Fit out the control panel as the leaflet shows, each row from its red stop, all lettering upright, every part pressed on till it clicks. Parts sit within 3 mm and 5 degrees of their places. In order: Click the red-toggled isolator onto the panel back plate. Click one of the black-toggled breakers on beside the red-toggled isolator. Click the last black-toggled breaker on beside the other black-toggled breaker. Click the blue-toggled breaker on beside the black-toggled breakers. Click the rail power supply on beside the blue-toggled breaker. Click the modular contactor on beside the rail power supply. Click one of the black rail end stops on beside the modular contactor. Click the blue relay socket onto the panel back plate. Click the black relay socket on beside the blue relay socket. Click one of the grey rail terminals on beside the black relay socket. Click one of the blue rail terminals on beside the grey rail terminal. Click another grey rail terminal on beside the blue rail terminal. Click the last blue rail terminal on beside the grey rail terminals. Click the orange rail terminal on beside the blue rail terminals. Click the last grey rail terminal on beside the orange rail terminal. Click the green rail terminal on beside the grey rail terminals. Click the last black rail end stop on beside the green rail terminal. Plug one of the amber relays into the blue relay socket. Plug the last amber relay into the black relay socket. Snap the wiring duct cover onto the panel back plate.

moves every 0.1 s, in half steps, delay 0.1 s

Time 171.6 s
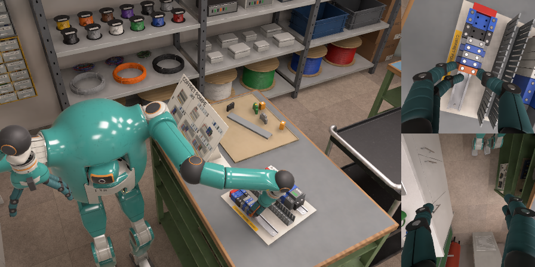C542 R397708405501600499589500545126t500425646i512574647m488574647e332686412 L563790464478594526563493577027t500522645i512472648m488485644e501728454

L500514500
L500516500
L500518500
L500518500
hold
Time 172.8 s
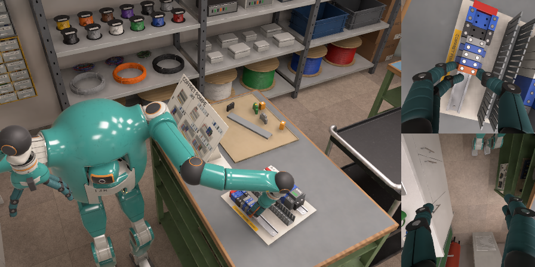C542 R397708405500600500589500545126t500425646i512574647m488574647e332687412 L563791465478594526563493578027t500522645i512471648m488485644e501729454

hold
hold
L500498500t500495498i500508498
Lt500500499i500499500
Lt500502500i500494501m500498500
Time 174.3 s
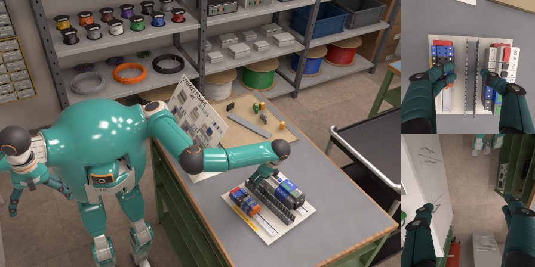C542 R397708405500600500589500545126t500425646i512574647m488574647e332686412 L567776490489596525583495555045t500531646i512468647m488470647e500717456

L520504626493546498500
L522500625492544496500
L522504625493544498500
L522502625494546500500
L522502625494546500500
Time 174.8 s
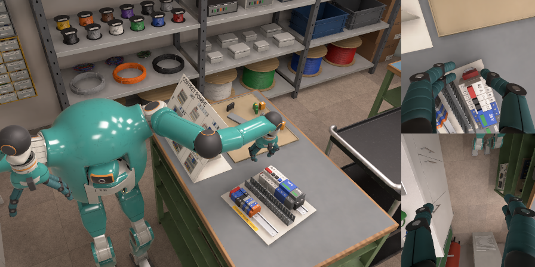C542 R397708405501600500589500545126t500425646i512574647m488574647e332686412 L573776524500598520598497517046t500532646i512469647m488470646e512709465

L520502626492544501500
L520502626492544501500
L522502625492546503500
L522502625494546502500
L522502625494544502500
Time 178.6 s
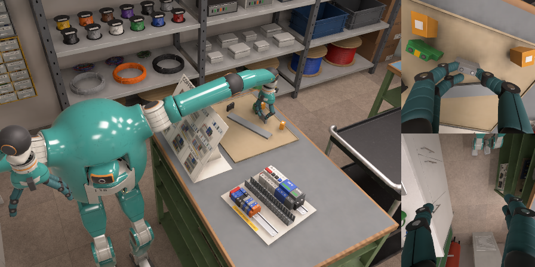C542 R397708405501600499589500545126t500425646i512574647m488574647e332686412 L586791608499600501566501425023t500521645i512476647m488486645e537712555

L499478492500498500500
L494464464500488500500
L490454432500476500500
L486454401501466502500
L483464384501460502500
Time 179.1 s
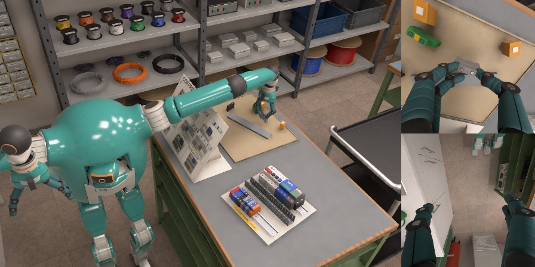C542 R397708405500600499589500545126t500425646i512574647m488574647e332686412 L585784601500600501573501431023t500521645i512476647m488486645e539707543

L482472375501458502500
L480476374501456502500
L481476373499456503500
L481476373498456501500
L481476373501456502500
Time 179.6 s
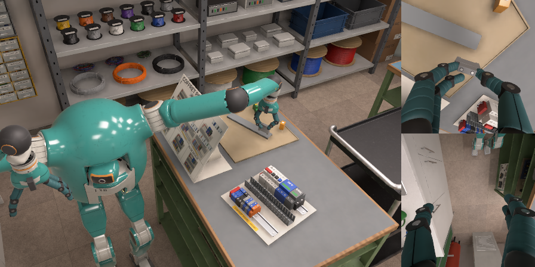C542 R397708405500600499589500545126t500425646i512574647m488574647e332686412 L581776570499600502592501461023t500521645i512476647m488486645e536698509

L481476373501458502500
L482476375499458503500t500491498i500513497
L482476375498456501500
L480478376499456503500
L480478376499456503500
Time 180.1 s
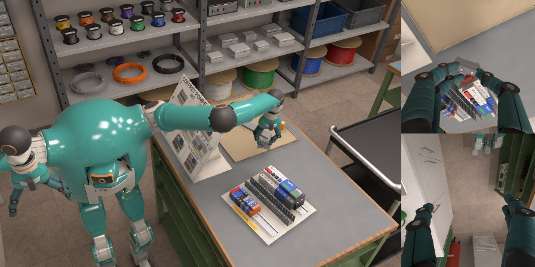C542 R397708405500600499589500545126t500425646i512574647m488574647e332686412 L576769532499600502600501505023t500521645i512476647m488486645e522697481

L482476375498456501500i500514496m500501500
L482476375498456501500
L482476375498456501500e440508452
L481476373501456502500e443506460
L481478373499456503500e448514464
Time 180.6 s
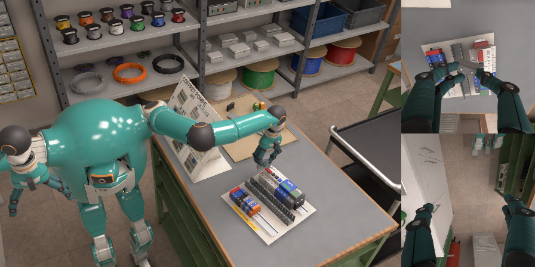C542 R397708405500600499589500545126t500425646i512574647m488574647e332686412 L571763498499600501589501545022t500520645i512476647m488487645e505700464

L482486375498456501500e456520468
L485512383498458501500
L484546394498462501500
L489574428498474501500
L494592462498486501500
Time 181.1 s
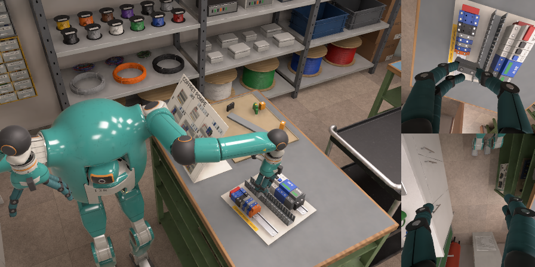C542 R397708405500600499589500545126t500425646i512574647m488574647e332686412 L567765465499600500565501576022t500520645i512476647m488487645e494708455

L500584487
L501562497
L501536502
L498520501
L500510500
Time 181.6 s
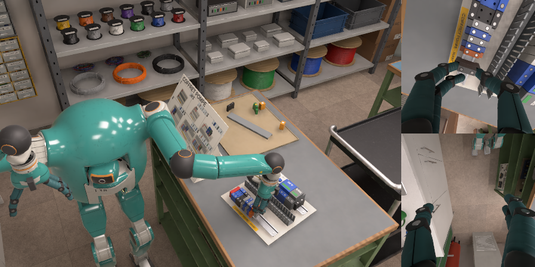C542 R397708405501600499589500545126t500425646i512574647m488574647e332686412 L566783460498600499560502580022t500520645i512476647m488487645e493719452

L500508500
hold
L500502500
hold
hold
L497502505
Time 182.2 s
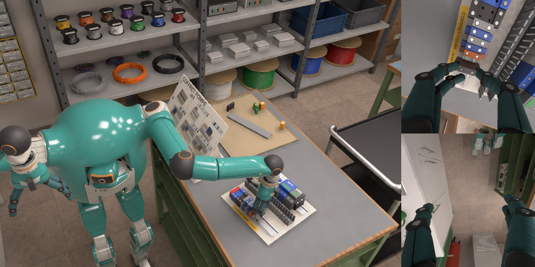C542 R397708405501600499589500545126t500425646i512574647m488574647e332686412 L566785460499600499560502580022t500520645i512476647m488487645e493720452

L495506510
L493510511
L491514511502500499500
L494514508
L499514503
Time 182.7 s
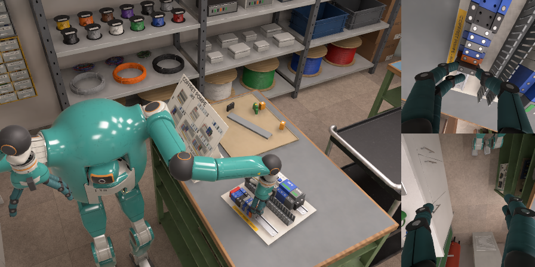C542 R397708405500600499589500545126t500425646i512574647m488574647e332686412 L565787462499600500560501580022t500520645i512476647m488487645e492721451

L501514502
L498514501
L498514501
L498516501
L500516500
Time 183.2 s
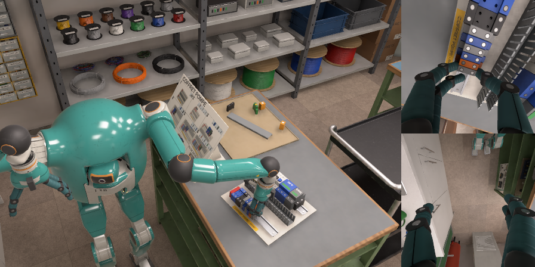C542 R397708405501600499589500545126t500425646i512574647m488574647e332686412 L565790463499600500561501580022t500521645i512476647m488487645e492722451

L500518500
hold
hold
L498508501
L500502500
L500498500
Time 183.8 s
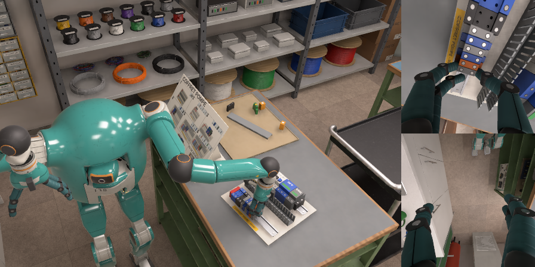C542 R397708405501600500589500545126t500425646i512574647m488574647e332687412 L565790463499600500561500580022t500520645i512476647m488487645e492723451

L500494500
L500492500
hold
Lt500490497i500516496m500501500
hold
L500496500t500493498i500512497
L500498500t500498499i500504499
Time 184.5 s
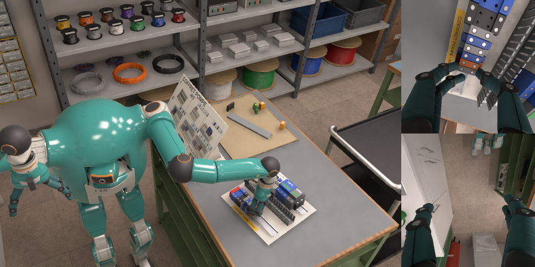C542 R397708405501600499589500545126t500425646i512574647m488574647e332686412 L565790463499600500561501580022t500521646i512476648m488488645e492722451

Lt500501500i500499500m500498500
Lt500502499i500498499m500497500
L500498500t500503499i500497499m500495500
L500490500t500504499i500496499m500495500
L499476504t500504500m500492501
L501452521500508500500t500508501i500494500m500487502e504464507
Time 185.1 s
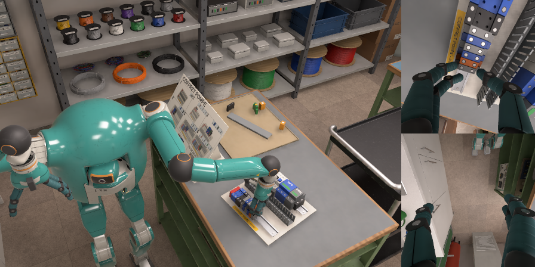C542 R397708405500600500589500545126t500425646i512574647m488574647e332686412 L565788463499600500561501580031t500525645i512472647m488483645e492722451

L504434545501516502500i500497500m500488502
L508442582503528501500t500505500i500499500m500491501
L510466613505540503500
L512486627505546503500m500497500
L513498628504546501500e550478532
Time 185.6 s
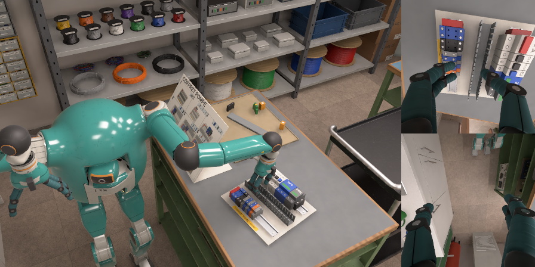C542 R397708405501600500589500545126t500425646i512574647m488574647e332686412 L566775483498600502578501562046t500532645i512469647m488470646e496712455

L513502628506546500500e552478536
L511502629506546500500
L511502629506546500500
L511502629506548500500
L511502629506548498500
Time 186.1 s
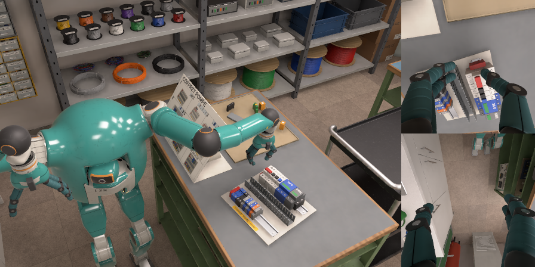C542 R397708405501600500589500545126t500425646i512574647m488574647e332686412 L569775515498600507596500528046t500532645i512469647m488469646e511706465

L512502631506546498500
L512502631506546498500
L513502628506548498500
L513502628505548496500
L511502629505546496500
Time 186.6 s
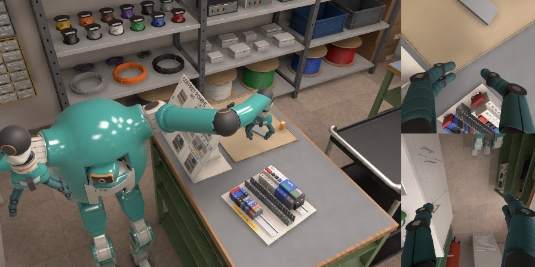C542 R397708405501600500589500545126t500425646i512574647m488574647e332686412 L572776554503599511598499479046t500532645i512469647m488469646e527702485

L511502629503546497500
L511500629503546497500
L511502629504548494500
L512502631504548494500
L512502631503546495500
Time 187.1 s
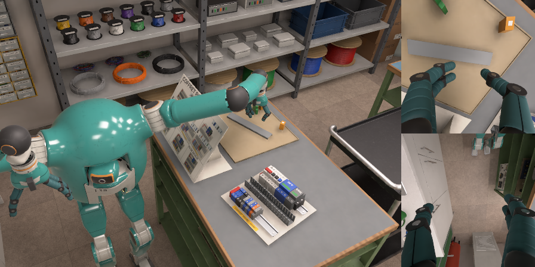C542 R397708405501600500589500545126t500425646i512574647m488574647e332686412 L574776590511599511580498439046t500532645i512469647m488469646e537699515

L511504629503546495500
L510508621503542495500
L509512609501538496500
L506520582501530496500
L504524556501520496500
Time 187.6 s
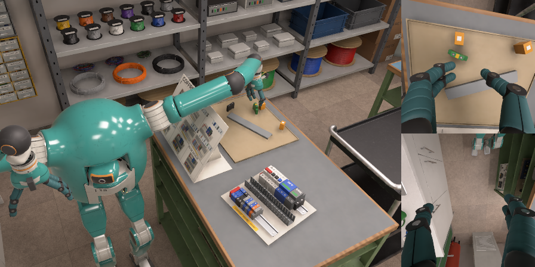C542 R397708405501600500589500545126t500425646i512574647m488574647e332686412 L577778623517598506550497414046t500532645i512469647m488469646e537706549

L503520528501510497500
L503514509501504497500
L503510501
L500510500
hold
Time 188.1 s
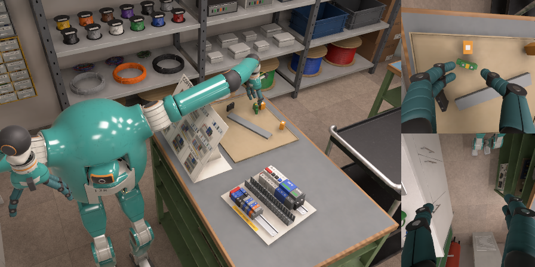C542 R397708405501600500589500545126t500425646i512574647m488574647e332686412 L577783628519598505544496410046t500532645i512469647m488469646e535710559

hold
hold
L500506500
L500516500500498500500
L500524500
L500526500
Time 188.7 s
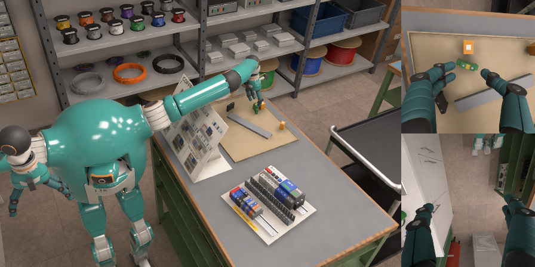C542 R397708405501600499589500545126t500425646i512574647m488574647e332686412 L577785628519598505544496410046t500532645i512469647m488469646e535711559

L499524498
L499520498t500496500i500505499m500504500
L500512500t500488500i500513499m500512500
L499506503
Lt500498500i500502500m500501500
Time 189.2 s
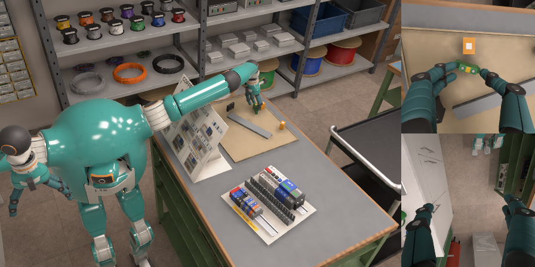C542 R397708405501600499589500545126t500425646i512574647m488574647e332686412 L577791628519598505544496410039t500528645i512473647m488472647e535712561

L500502500t500496498i500503499m500502499
Lt500492497i500506498m500504498
Lt500490497i500508498m500507498
L500500500i500509498m500506499
Lt500491498i500510498
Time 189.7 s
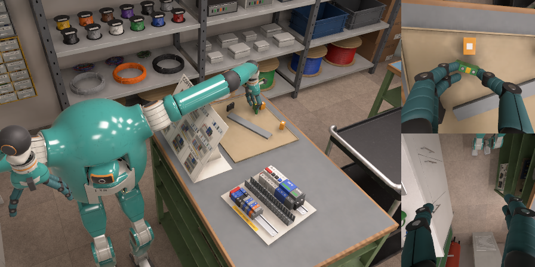C542 R397708405501600500589500545126t500425646i512574647m488574647e332686412 L577791628519598505544496410026t500522645i512477646m488481645e535712561

Lm500503500
Li500512497
L500500500m500502500
L499490498
L499478492500498500500
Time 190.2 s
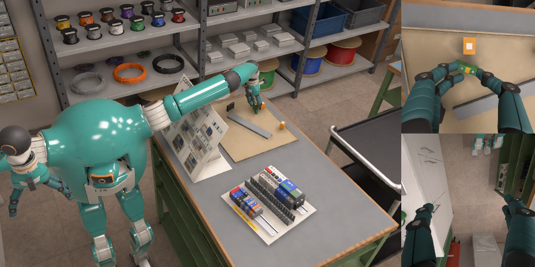C542 R397708405501600500589500545126t500425646i512574647m488574647e332686412 L577791628519598505544496411023t500521645i512476647m488486645e535712561

L498464463500486500500t500491497i500513496m500501499
L496456425500474500500
L495460394500466500500
L492470379501460502500
L491478370501456502500
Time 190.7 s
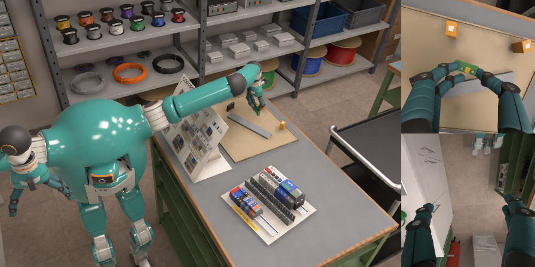C542 R397708405500600499589500545126t500425646i512574647m488574647e332686412 L576781610518598509562496422023t500521645i512476647m488487644e538703542

L492482368499454503500
L493482370498456501500
L493482370500456500500
L492482368499456503500
L492482368499456503500
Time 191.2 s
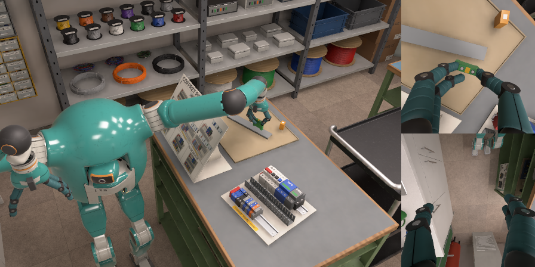C542 R397708405500600499589500545126t500425646i512574647m488574647e332686412 L574776575514598517589496454023t500521645i512476647m488487644e534695506

L493482370499456503500
L493482372498454501500
L493484372498454501500
L493484370501456502500
L493482370501456502500
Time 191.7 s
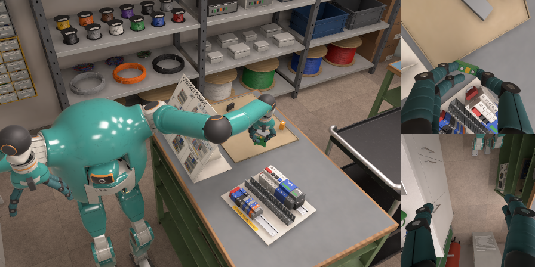C542 R397708405500600499589500545126t500425646i512574647m488574647e332686412 L573771539506598521600495494023t500521645i512476647m488487644e520702476

L493480370498454501500
L493482372498454501500
L493482372498456501500
L493482372498456501500
L493482372498454501500
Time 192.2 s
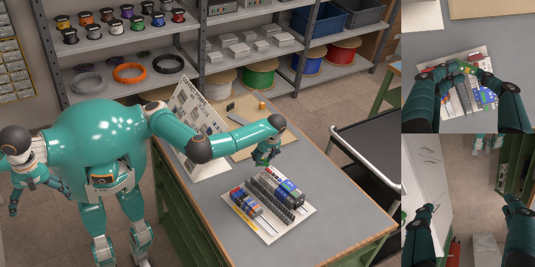C542 R397708405500600499589500545126t500425646i512574647m488574647e332686412 L571766503497598521593495535023t500521645i512476647m488487644e505710460

L493482372498454501500
L493486372498454501500
L492502374498456501500
L493526382498458501500
L495558409498468501500
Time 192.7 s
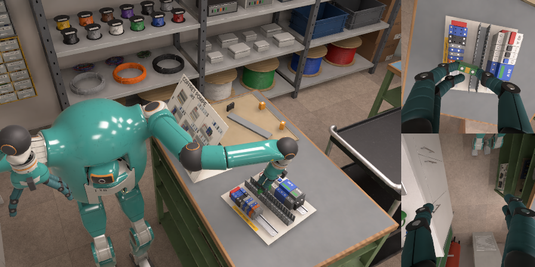C542 R397708405501600499589500545126t500425646i512574647m488574647e332686412 L569765468489598518571495570023t500521645i512476647m488487644e501714456

L498582442497480499500
L501582472497488499500
L503562491
L502538499
L500522500
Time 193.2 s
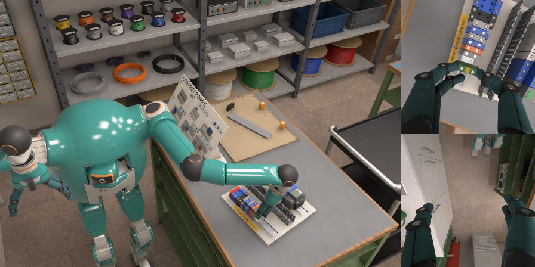C542 R397708405500600499589500545126t500425646i512574647m488574647e332686412 L569783457487598516560495580023t500521645i512476647m488487644e502725455

L500512500
L500508500
hold
L500502500t500492498i500514496
hold
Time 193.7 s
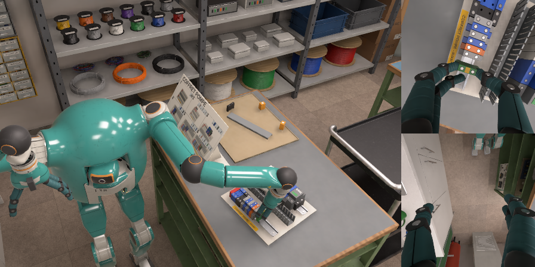C542 R397708405501600499589500545126t500425646i512574647m488574647e332686412 L569786457487598516560495579023t500521645i512476647m488487644e502727455

hold
L497502505
L495506510501500502500e496494499
L491510511
L493510511
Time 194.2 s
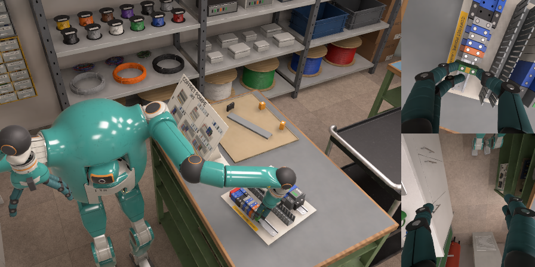C542 R397708405501600499589500545126t500425646i512574647m488574647e332686412 L568787458486598516561495579023t500521645i512477647m488487644e501727454

L494512506
L497514503
L499516503
L501516502
L500514500
